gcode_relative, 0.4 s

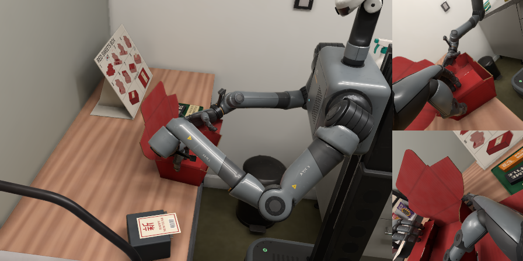R 523 -102 67, 8 98 -18, 96 -13 -26, 96, tips 17 -37 106, 32 129 106, 6 131 107, -21 131 104. L 537 115 87, -1 -19 -98, 13 97 -19, 40, tips 17 -18 123, 26 -75 125, 6 -74 124, -15 -75 121. Base. Camera 389 1146 931, 8 -82 -56, -99 -14 6

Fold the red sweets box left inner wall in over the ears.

T1 G91 G1 X-3.4 Y0.5 Z-0.8 A-0.2 B-0.4 C0.0 S96.0
T2 G91 G1 X0.0 Y0.0 Z0.0 A0.0 B0.0 C0.0 S43.5
